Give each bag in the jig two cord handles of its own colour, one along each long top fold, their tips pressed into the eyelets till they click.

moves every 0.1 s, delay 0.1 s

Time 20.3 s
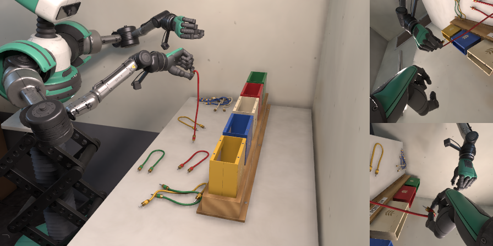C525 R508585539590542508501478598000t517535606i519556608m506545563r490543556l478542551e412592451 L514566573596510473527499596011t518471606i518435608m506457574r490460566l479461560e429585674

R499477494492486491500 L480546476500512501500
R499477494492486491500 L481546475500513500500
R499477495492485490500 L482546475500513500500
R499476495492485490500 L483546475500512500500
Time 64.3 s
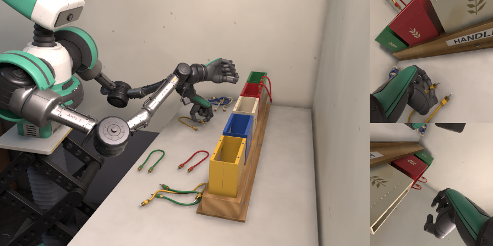C525 R547595546598512482519499598011t518529606i518565608m506544574r490540566l478539559e447612469 L515653585498600500406498467000t519464606i519444608m507455563r490457556l478458551e424635619

L498476492506514491500
L499477491507515490500
L499478490507515490500
L498478490506514490500
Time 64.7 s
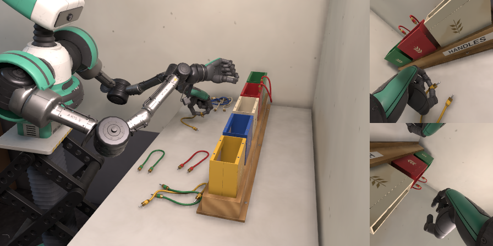C525 R547595546598512482519499598011t518529606i518565608m506544574r490540566l478539559e447612469 L515643582512599509402513487000t519464606i519444608m507455563r490457556l478458551e423633624

L498479490506514490500
L498480489506515490500
L498480489506515490500
L498479489506515490500
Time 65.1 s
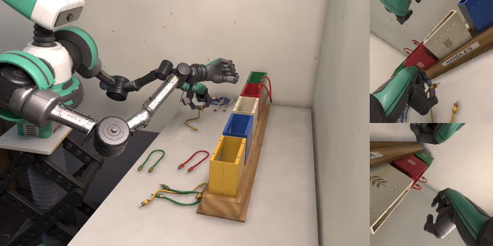C525 R547595546598512482519499598011t518529606i518565608m506544574r490540566l478539559e447612469 L515634578528595514404527510000t519464606i519444608m507455563r490457556l478458551e421630628

L499479489506515490500
L499480489506514489500t501487494i503513491
L499480488506514489500
L498481488506515490500
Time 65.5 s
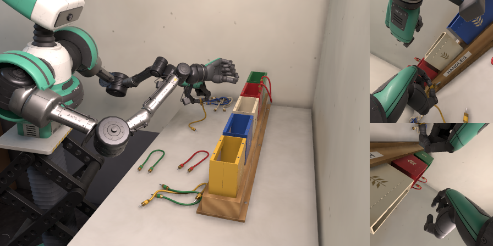C525 R547595546598512482519499598011t518529606i518565608m506544574r490540566l478539559e447612469 L516626574545588515414539532000t519464606i519444608m507455563r490457556l478458551e420627632

L499481488506515490500
R495501496500498500500 L499480488506515490500
R487504489500494500500 L499480488506515490500
R478509480500490500500 L499481488507515489500e500485513
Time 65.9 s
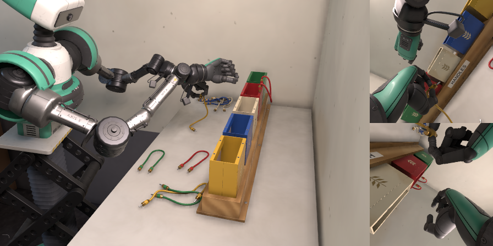C525 R546595546598512484516499599011t518529606i518565608m506544574r490540566l478539559e446613465 L516617568560579511429546553000t519464606i519444608m507455563r490457556l478458551e420623637

R469512472500487500500 L499482488507514489500
R463514468500484500500 L499481488506514490500
R461514467500483500500 L499480488506515490500
R461515469500483500500 L499481489506515490500
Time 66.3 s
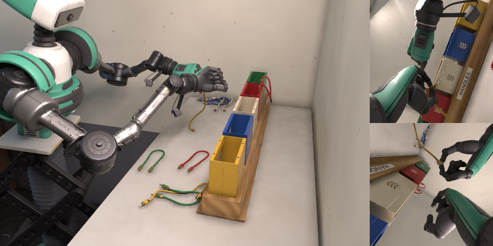C525 R533600535599511503497499600011t518529606i518565608m506544574r490540566l478539559e437613441 L516609563573568505449549571000t519464606i519444608m507455563r490457556l478458551e420616641

R461516471499483500500 L499482489506515490500
R461517474499483500500 L500482489506515490500
R462519479500483501500 L500483489506514491500
R469517488500485501500 L500483489506513491500
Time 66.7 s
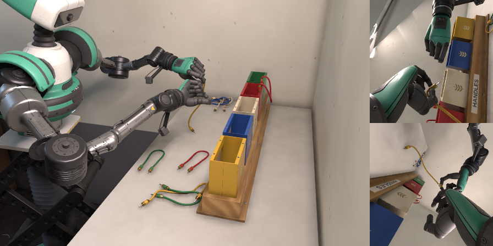C525 R516606525596510527473500596011t518529606i518565608m506544574r490540566l478539559e426597420 L516601558582557494473547584000t519464606i519444608m507455563r490457556l478458551e422609645

R485512503500488501500 L500483489506514490500
R498508516500490501500e516472508 L501482489506515490500
R505504518500493500500 L501482490506515490500t500488494i503514490
R504502511499495500500 L501481490506515490500
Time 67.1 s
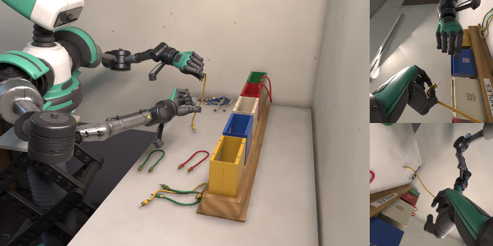C525 R510611528590510543457500590011t518529606i518565608m506544574r490540566l478539559e430584421 L517593552587546482497541591000t519464606i519444608m507455563r490457556l478458551e425601647

R502500504 L501481489506515490500
L501481489506514490500
L500481488506515490500
L501481488507515490500
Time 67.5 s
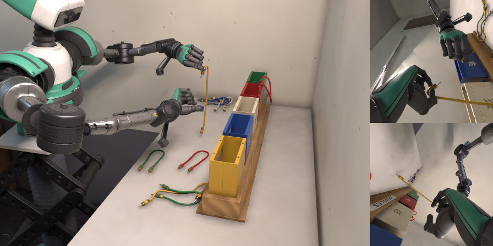C525 R511611529589510545455500589011t518529606i518565608m506544574r490540566l478539559e431582422 L517585547588536468521531593000t518464606i519444608m507455563r490457556l478458551e429596646

L501480489507515489500
L501480489506515489500
L501480489506515490500
R499499500 L501480489507515490500
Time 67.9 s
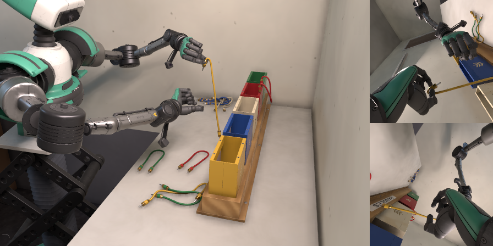C525 R511611530589510545455500589011t518529606i518565608m506544574r490540566l478539559e431582422 L518576542584527452545517588000t518464606i519444608m507455563r490457556l478458551e437599639

L501480490507515489500e520496482
L501482492505513491500
L501490496503507495500
L500496499
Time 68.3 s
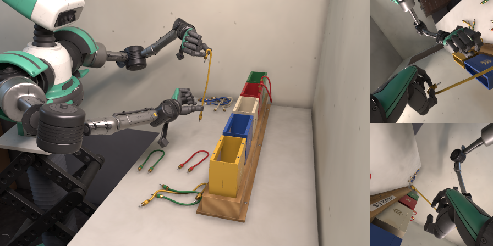C525 R511611530589510545455500589011t518529606i518565608m506544574r490540566l478539559e431582422 L518569538576521438563503578000t518464606i519444608m507455563r490457556l478458551e444598633

hold
hold
L501491497502506496500
L502483494505511492500
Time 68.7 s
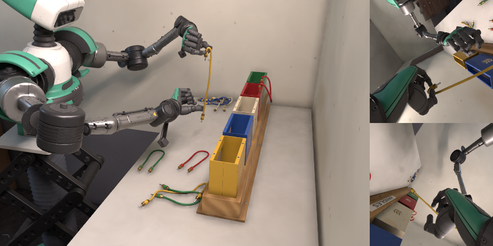C525 R511611530589510545455500589011t518529606i518565608m506544574r490540566l478539559e431582422 L518568538576521438563501577000t518464606i519444608m507455563r490457556l478458551e445598632

L502482494505512492500
L501486496505509494500
L500489498503506495500
L499492500502504497500
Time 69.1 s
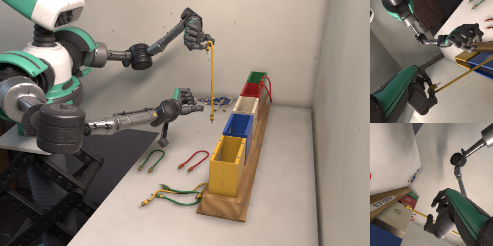C525 R511611529589510545455500589011t518529606i518565608m506544574r490540566l478539559e431582422 L518561535567518428574489566000t518464606i519444608m507455563r490457556l478458551e450594625

L500497500501502499500
hold
L500500500
hold
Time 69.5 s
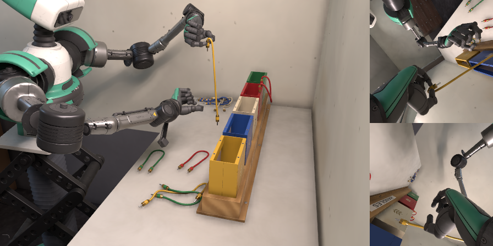C525 R511611530589510545455500589011t518529606i518565608m506544574r490540566l478539559e431582422 L518560535565517426576487564000t518464606i519444608m507455563r490457556l478458551e451593625

hold
hold
hold
hold
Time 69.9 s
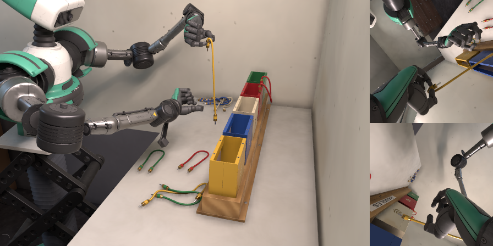C525 R511611530589510545455500589011t518529606i518565608m506544574r490540566l478539559e431582422 L518560535566517427576487564000t518464606i519444608m507455563r490457556l478458551e451593625

hold
Lt502489495i503514489
hold
hold
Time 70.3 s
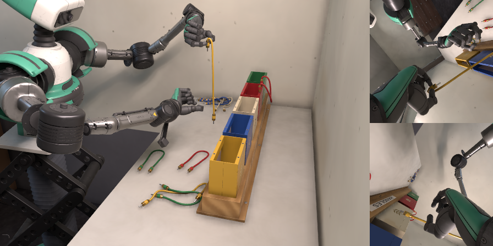C525 R511611530589510545455500589011t518529606i518565608m506544574r490540566l478539559e431582422 L518560535566518427576487564000t518464606i519444608m507455563r490457556l478458551e451593625

hold
hold
hold
hold
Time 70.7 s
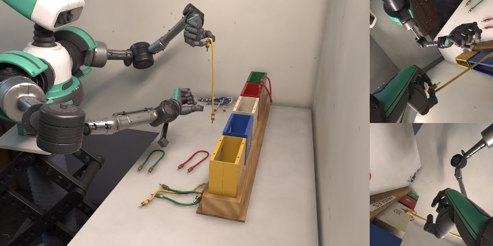C525 R511611530589510545455500589011t518529606i518565608m506544574r490540566l478539559e431582422 L518560535566518427575487564000t519465606i519444608m507455563r490457556l478458551e451593625

hold
hold
hold
hold
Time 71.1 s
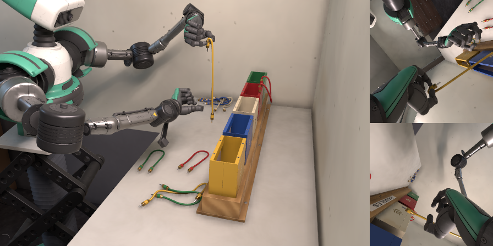C525 R511611530589510545455500589011t518529606i518565608m506544574r490540566l478539559e431582422 L518560535566518427575487564000t519465606i519444608m507455563r490457556l478458551e451593625

hold
hold
hold
hold
